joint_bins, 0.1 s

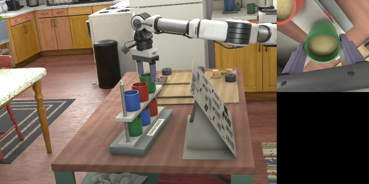R joints -68 102 84 86 78 97 109, 753 224 1059, 0 0 -100, 78 -63 0, 61. Torso joints 679. Base. Camera 447 1695 1501, 22 -92 -31, -98 -20 -10

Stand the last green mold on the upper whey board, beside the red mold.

128 127 129 128 129 127 128 133 128 128 128 128
